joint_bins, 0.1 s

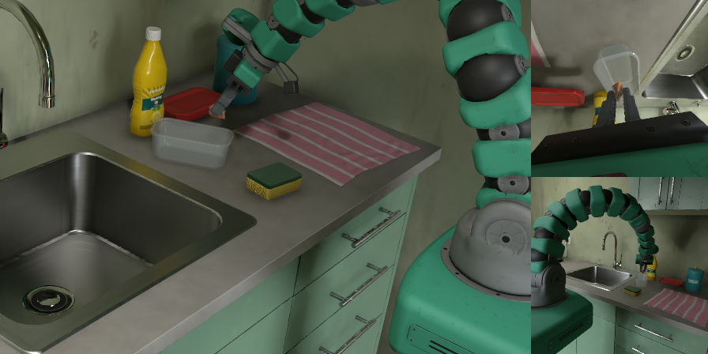R joints -9 12 30 19 -28 12 -47, 678 -138 121, 45 22 -86, -43 90 0, 14. Torso joints 421. Camera -250 1167 797, 47 -76 -45, -81 -57 13

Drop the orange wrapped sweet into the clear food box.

127 128 128 128 130 128 127 33 128
